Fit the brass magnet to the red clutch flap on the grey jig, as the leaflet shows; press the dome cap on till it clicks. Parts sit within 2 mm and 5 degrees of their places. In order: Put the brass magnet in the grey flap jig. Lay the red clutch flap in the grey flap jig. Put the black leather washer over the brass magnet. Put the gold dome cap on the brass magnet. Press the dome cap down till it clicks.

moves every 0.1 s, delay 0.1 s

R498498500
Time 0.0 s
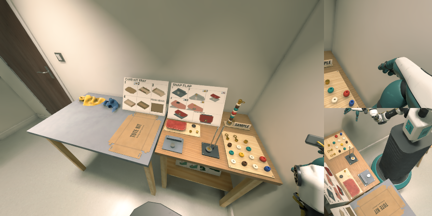C538 R627592290516589542590470531096t515488623i521606624m504606625r487607622l472604602e588625220 E524535

B500503504
B500510514
B500519528
B499529542
B499537554
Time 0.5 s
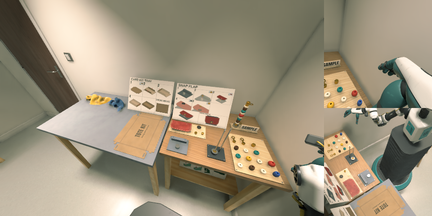C538 R626593290515589542590470531096t515488623i521606624m504606625r487607622l472604602e587625220 E524535

B498545564
B498549570
B497552575
B497552577
B497551575
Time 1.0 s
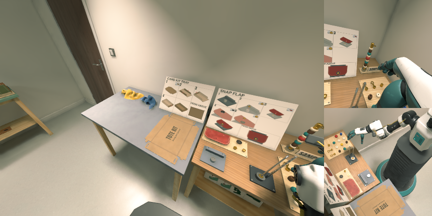C538 R627592290515589542590470531096t515488623i521606624m504606625r487607622l472604602e590625217 E524535

B497548570
B498544564
B499536552
B499529541
B499519528
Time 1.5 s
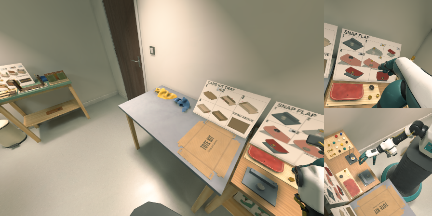C538 R627592289516589542590470531096t515488623i521606624m504606625r487607622l472604602e591624217 E524535

B500509514
hold
hold
hold
hold
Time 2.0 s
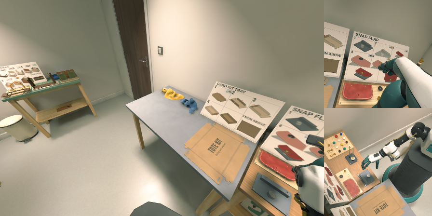C538 R627593290515589542590470531096t515488623i521606624m504606625r487607622l472604602e588624220 E524535

hold
R497498501 E496500
E478502
E449506
E415509
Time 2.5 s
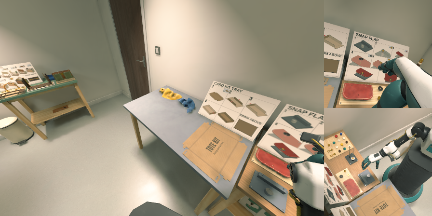C538 R624592295514589543589470535096t515488623i521606624m504606625r487607622l472604602e588624224 E521536

E384513
E361515
E348516
E347516
R499498499 E359515
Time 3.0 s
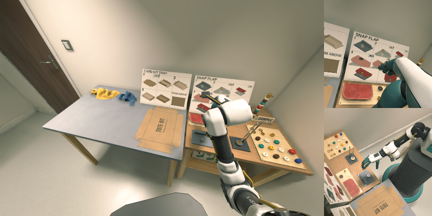C542 R556590353485589542550470581096t515488623i521606624m504606625r487607622l472604602e571622275 E484540

E381513
E413510
E448506
hold
hold
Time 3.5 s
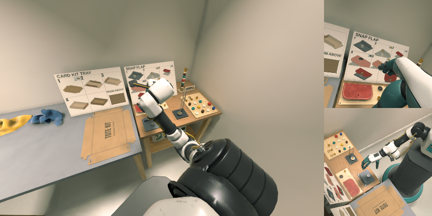C545 R484589363466589529502470595096t515488623i521606624m504606625r487607622l472604602e536621302 E454543

hold
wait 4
Ri499500500m500491500r500498500
Ri497500500m500470494r500475500l501490505
Ri495500500m501448474r501445484l504460505
Ri495500500m502451454r502442458l507438483
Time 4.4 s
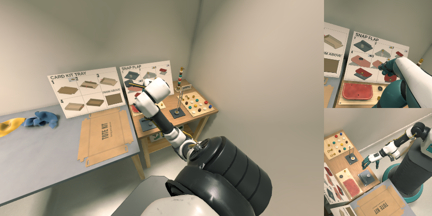C545 R482589363465589529500470595096t515488623i520606624m504593624r487598622l472602604e535621303 E453543

Rm502472459r502465448l506450456
Rm501492477r501490464l503479457
Rl500499478
Rm500500498l500501495
Rl501500498
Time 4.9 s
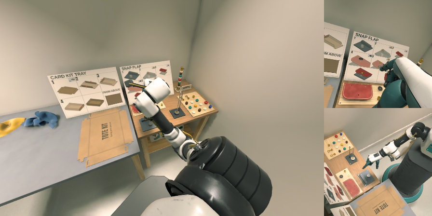C545 R482589363465589529500470595072t515488623i515605624m506544575r490540567l479539564e535621303 E453543

Rl501500498
hold
Rl500500498
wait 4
R505507501499505503500t500504502i500492502
R511517504497511506500t500512502i500483502
R517525507496516509500t500513501i500484501
R518527508496517510500t500511501i500489500
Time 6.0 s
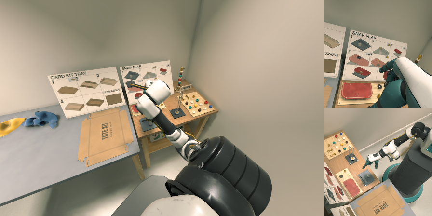C545 R484592364464589529508472596063t515492624i515596626m506544575r490540567l479539560e540621302 E453543

R519529508495518510500t500506500i500490500
R519529508495518510500i500488500
R518529508495519511500t500502498i500489500
R518529508496518510500t500508499i500488499
R518529508496518510500t500511500i500487500
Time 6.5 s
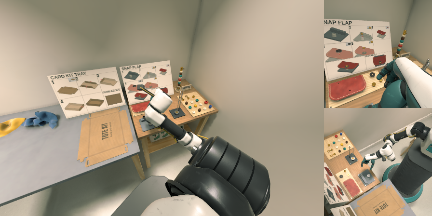C545 R493606368458584534540484590041t515504625i515576626m506544575r490540567l479539560e558620297 E453543

R518528508495518510500t499512500i500488500
R516525507496516509500t500511500i500495500
R513520506497513507500t500511500i500497500
R507512503498508504500t500511500
R502503501t500511500
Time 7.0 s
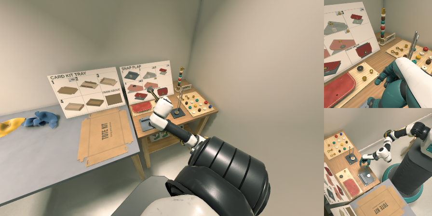C545 R501620373456580540564498577017t515521625i515563626m506544575r490540567l479539560e566617294 E453543

Rt501509498i502489497m500500499r500500498l500501499
R499498499500500500500t500504500i500499500m500500499r500500499l500500499
Rt500507498i501493498
Rt501516495i502487495m500500497r500500497l501500497
R499502504500499500500t499499501i499504501m500500501r500500501l501500500
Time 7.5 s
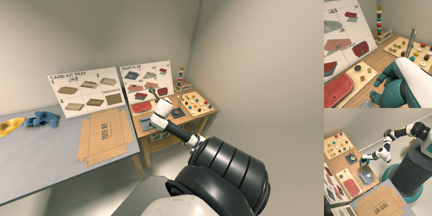C545 R502621373455580540567500574002t515533624i516557625m506544574r490540565l478539559e567617294 E453543

R501507512501498500500
R503515523501496500500m500500502
R505522533502494500500
R506526540502492501500i500502500
R506527542503492501500t501499500
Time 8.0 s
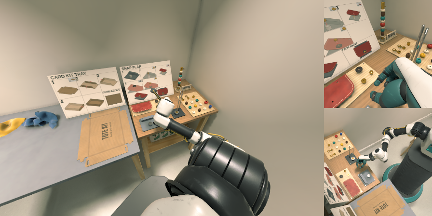C545 R503626381453579539563499578004t514533625i516560626m506544575r490540566l479539559e572612298 E453543

R505523536502493501500i500501500
R503517527502495500500
R502510516501497500500
hold
hold
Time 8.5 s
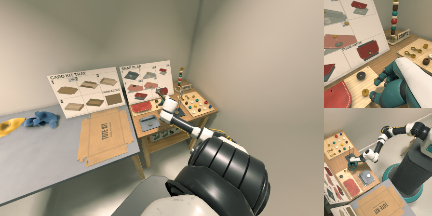C545 R505637397449578536555497584005t515532625i516561625m506544575r490540566l479539559e572610301 E453543

R500498499501500500500
hold
hold
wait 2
R498498499
R498497499
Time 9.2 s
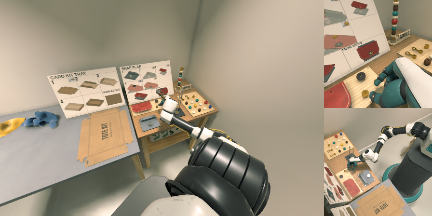C545 R505637397449578536554497584005t515532625i516561625m506544575r490540566l479539559e572610301 E453543

hold
hold
hold
R496505502
R492511505
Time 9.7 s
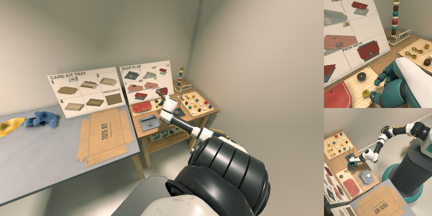C545 R505637397449578536554497584005t515532625i516561625m506544575r490540566l479539559e572610301 E453543

R489517508
R488517509
R490515508
R492511506500500500500
R494507504
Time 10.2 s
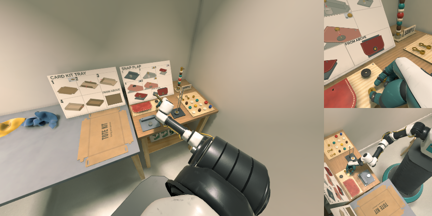C545 R500645401449578536554497584005t515532625i516561625m506544575r490540566l479539559e561617299 E453543

R495506502
hold
hold
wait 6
R500498499t500506500i501495500
hold
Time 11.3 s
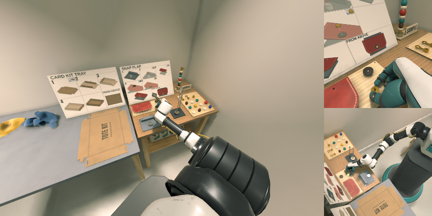C545 R499648403448578536554497584005t515532625i516561625m506544575r490540566l479539559e557619299 E453543

Rt499506500i500495500
Rt500506500i500495500
Rt500506500i501494500
Rt500503499i501496499r500500499
R500499499m500500498r500500498l500500499
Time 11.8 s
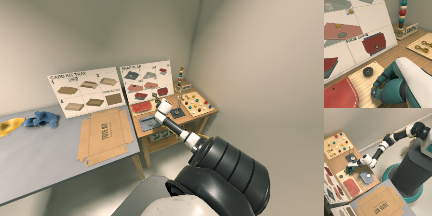C545 R499647403448578536554497584000t515539625i516556627m506544574r490540566l479539559e557619299 E453543

Ri500497498m500500497r500500497l500501498
Rm500500497
Rl500500498
R500495499
R500490499
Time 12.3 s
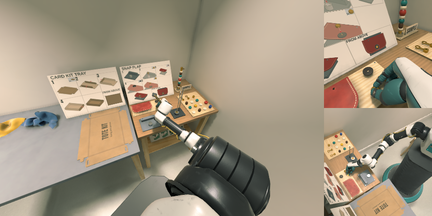C545 R499648403448578536554497584000t515539625i516556626m506544571r490540563l478540557e557619299 E453543

R498485494500499500500
R496483484
R493485469500498500500
R490488454500497500500
R487492444500496500500
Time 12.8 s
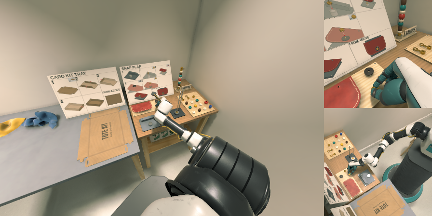C545 R498642397448578535553497585000t515539625i516556626m506544571r490540563l478539556e561618297 E453543

R487493440500496500500
R486494440500496500500
R487495442500496500500
R488499450
R490506460
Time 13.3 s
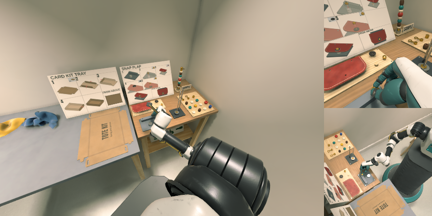C545 R492639370446578533548497588000t515539625i516556626m506544571r490540563l478539556e563625279 E453543

R493510475
R496511488
R499508496500499501500
hold
hold
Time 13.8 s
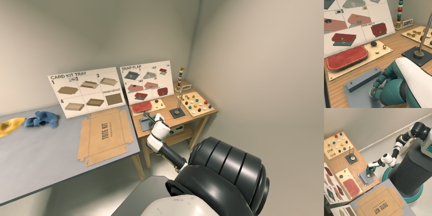C545 R490643358446578532547497588000t515539625i516556626m506544571r490540563l478539556e558629265 E453543

hold
hold
hold
R498499500
hold
R498499500
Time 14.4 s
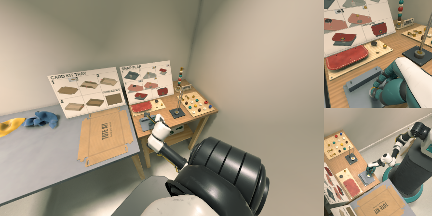C545 R489644358445577531547497588000t515539625i516556626m506544571r490540563l478539556e559629265 E453543

hold
hold
hold
R499501499
R499504500
R499505500
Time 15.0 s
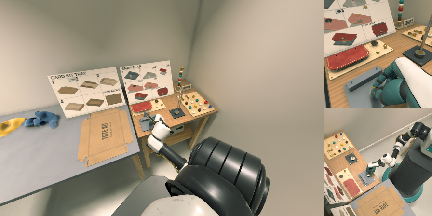C545 R489644358445577531547497588000t515539625i516556626m506544571r490540563l478539556e558629265 E453543

R499503500
hold
R500501499
hold
hold
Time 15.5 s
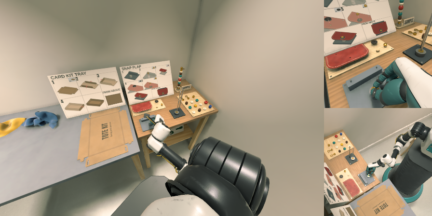C545 R489646358445577532547497588000t516539625i516556626m506544571r490540563l478539556e558629265 E453543

hold
Rt499502499i500499499
Rt499500500i500499500
Rt500498500i500502500
Rt500495500i500504500
Rt499492500i499506500m500500501r500500501l500500501
Rt498492500i499504500m500500502r500500502l500500502
Rt498492500
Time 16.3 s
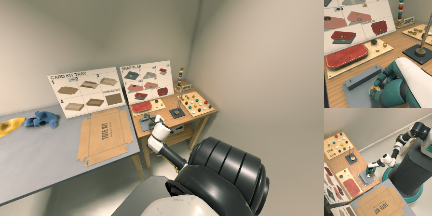C545 R489646358445577532547497588002t517535624i516560625m506544572r490540564l478539557e558629265 E453543

Rm500500502r500500502l501500502
R500495499t500501500
R502488497
R507479494
R514470491
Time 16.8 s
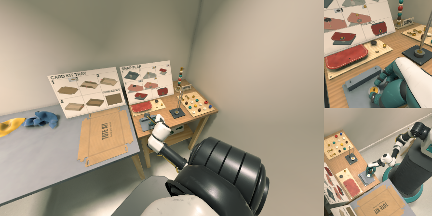C545 R490644358445577532547497588006t515531624i515561625m506544574r490540566l479539559e559629265 E453543

R517469490t500501500
R515472490
R508481493
R503490496
hold
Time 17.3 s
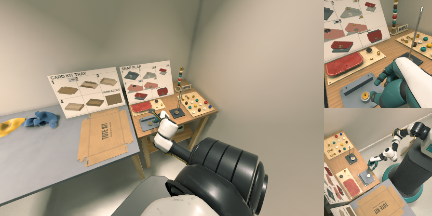C545 R496632354445577532547497588005t515532624i515561625m506544574r490540566l479539559e572623271 E453543

hold
hold
Rt500499501i500503501m500500501
Rt499489502i500513502m499501510
Rt499474502i503528502m498513533
Rt500463499i506534499m499542546
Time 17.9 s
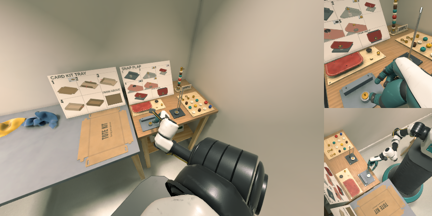C545 R497632354445577531547497588016t515526626i515570627m506544582r490540566l479539559e573622271 E453543

Rt501467497i504529497m500553537
Ri506517496m502546515
Rt500492498i504507498m502525502
hold
hold
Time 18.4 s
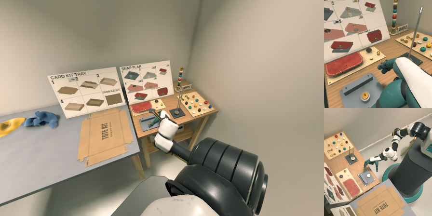C545 R497632354445577531547497588096t515488623i524605624m506605626r490540566l479539559e573622271 E453543

R494499508499496496500
R488500517499491492500
R483501525499487489500
R481502527499486488500
R480501528499486488500
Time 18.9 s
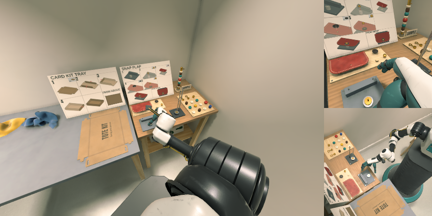C545 R493633360450583524535494594096t515488623i524606624m507606626r490540566l479539559e570622279 E453543

R480501529500486488500
R481501528500485488500
R481501528499485487500
R480501528499485487500
R480501528499486488500
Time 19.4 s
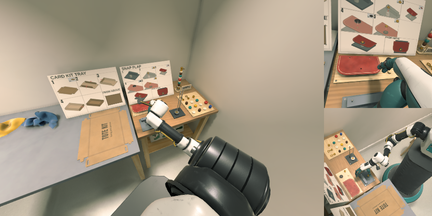C545 R484634374464593512509491599096t515488623i524606624m507606626r490540566l479539559e556623292 E453543

R480502527500486488500
R481501527500485488500
R480501527500485488500
R481501527500486488500
R481502527500486487500
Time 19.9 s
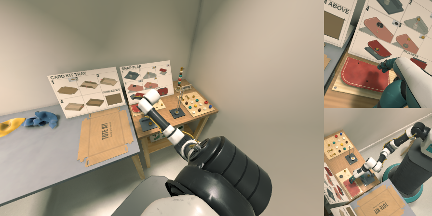C545 R475636388482598504482493598096t515488623i524606624m507606626r490540566l479539559e537621302 E453543

R481501526500486488500
R483500523500487489500
R487500518500490492500
R493499509500494495500
hold
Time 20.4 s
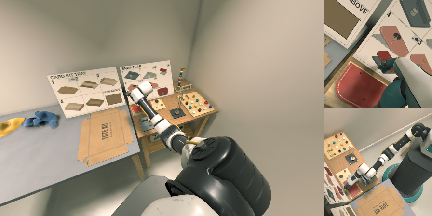C545 R468638399499600501462499592096t515488623i524606624m507606626r490540566l479539559e519614311 E453543

hold
hold
hold
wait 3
R501498499
hold
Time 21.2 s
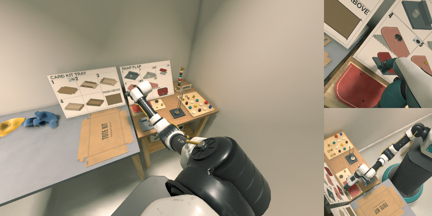C545 R468638399500600501461499592096t515488623i524606624m507606626r490540566l479539559e518613311 E453543

hold
hold
R500498498
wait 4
R500498499
hold
hold
R500504499
R500513498501500500500
R500520498
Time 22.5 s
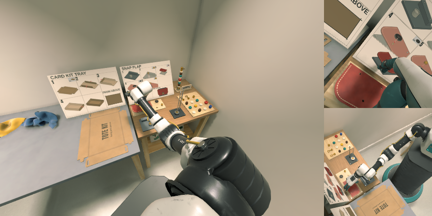C545 R468638400500600501461499592096t515488623i524606624m507606626r490540566l479539559e518613311 E453543

R500521498
R500518498
R500514498
R500507498501500501500
hold
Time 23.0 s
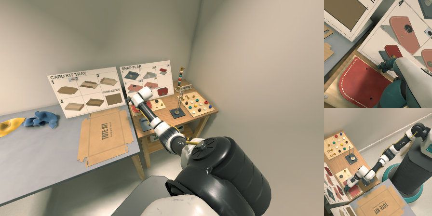C545 R468648399500600501461499592096t515488623i524606624m507606626r490540566l479539559e518615309 E453543

hold
hold
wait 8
Rt500509501i500491501m500495499
hold
Rt500508501i500493501m500495500
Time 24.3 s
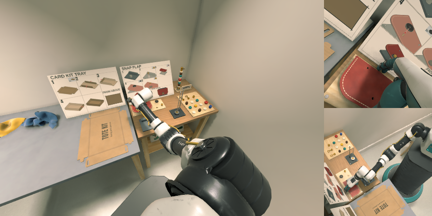C545 R468649399499600502461498592093t515493624i524600625m507603625r490540566l479539559e519616308 E453543

Rt500501500i500499500m500494500
Rm500494500
Rm500494500
Rt500506501i500497500m500499500
Rt500514502i499494501m500497501r500501498l500500498
Rt500521502i499491502m500493501r500500497
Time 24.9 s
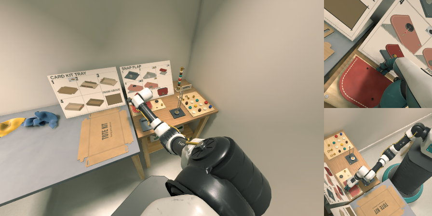C545 R468649399499600502461498592087t515494624i524597625m506597625r490540566l479539559e519616308 E453543

Rt500521501i499490501m500491500r500500497l501500497
Rm500490500r500500497
Rr500500497l501501498
R500496499r500500497l501501498
R500490499r500500497l500500498
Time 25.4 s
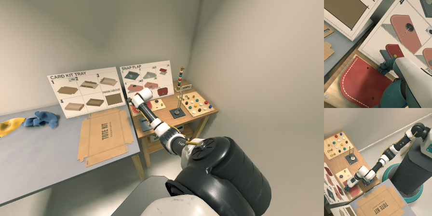C545 R468649399499600502461498592085t515497624i524597625m507597625r490540561l479540555e519616308 E453543

R501484497i500489502l500500498
R503478492r500501497l500500498
R509479482
R516484467l500501498
R523490454
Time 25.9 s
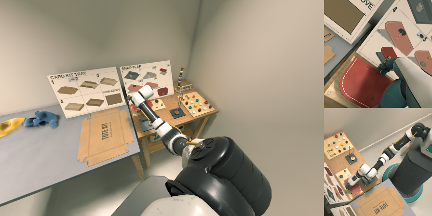C545 R470642395499600502461498592085t515497624i524597625m507597625r490541557l479540552e521616308 E453543

R525492448t501519501r500501499l500501499
R526493447
R525494448
R521498455r499501499l500501500
R516504465
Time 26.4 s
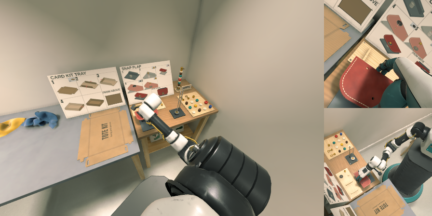C545 R482639371499600503461497592085t515497624i524597625m507597625r490542556l478541551e541624297 E453543

R510509477
R505510489
R501507496
R500504499
hold
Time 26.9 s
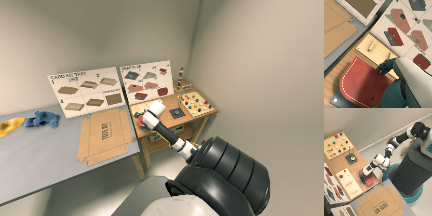C545 R486643364499600502461498592085t515497624i524597625m507597625r489543556l478542551e550626290 E453543

hold
Rt502519502i499489501r500501500
hold
R499501499500501500500
R498504499
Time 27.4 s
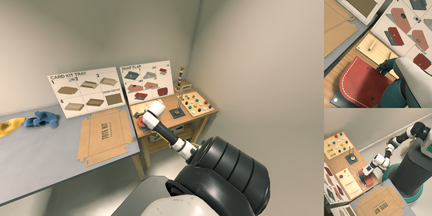C545 R486643364499600502461498592085t516496624i524596625m507596626r490543556l478542551e550626290 E453543

R498505499500501501500
R499504499
R500505499
R500505499
hold
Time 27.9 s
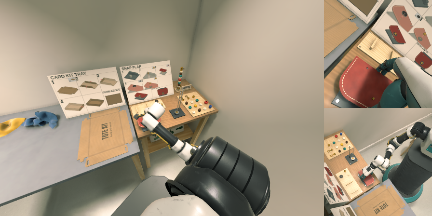C545 R485646364499600502462498592085t516496625i524596625m507596626r490543556l478542551e550626288 E453543

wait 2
Rt500511501i499495501m500495500
Rt500501500i500499500m500499500
Rt500498500i500502500m500502500
Rt500496500i500504500m500504500
Rt500493499i500509499m500509500r500499502l500499501
Ri500507499r500498503l501498503
Rt500497499r501497504l501498506
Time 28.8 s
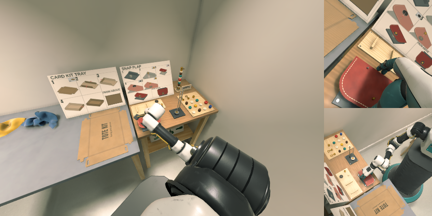C545 R485647364499600502462498592096t515491624i524603625m507602626r490543556l478542551e550627288 E453543

Rr500499506l500499503
R500496499l500500502
R500490499r500500504l500500502
R499482499
R499475499r500500502
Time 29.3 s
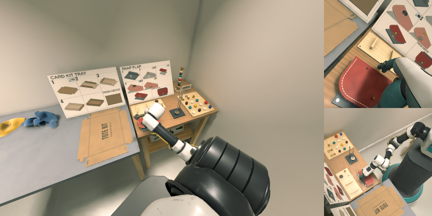C545 R486646364499600502462498592096t515488623i524606624m507606625r490541564l478540557e550626288 E453543

R499473499l501500501
R500477499r500500501
R500483499l500500501
Rl500499501
hold
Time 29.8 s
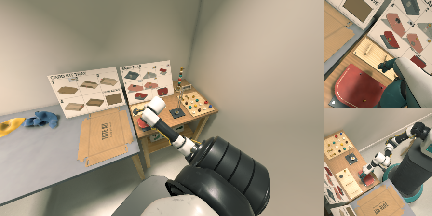C545 R486636364499600502462498592096t515488623i524606624m507606625r490540566l479540559e550624293 E453543

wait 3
Ri499500500m499499500
Ri498500500m499486500
Ri495500500m498460489
Ri493500500m499445466
Ri494500500m501457453
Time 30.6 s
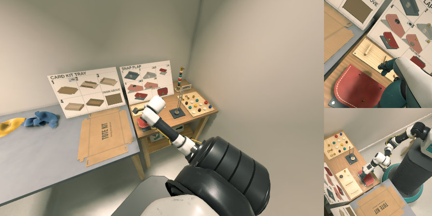C545 R486635364499600502462498592093t515488623i521606624m505586624r490540566l478539559e550624294 E453543

Rm501481464
hold
Rm500499495
hold
hold
